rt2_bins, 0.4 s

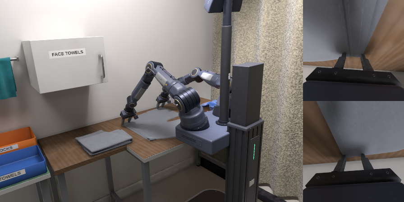R 787 -181 18, 53 -2 -85, 4 100 0, 46. L 684 239 18, 54 -2 -84, 4 100 0, 46. Base. Camera -787 1056 665, 77 -57 -28, -60 -80 -6

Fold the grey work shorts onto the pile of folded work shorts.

0 128 128 127 128 127 128 168 128 128 128 128 129 128 191 128 128 128
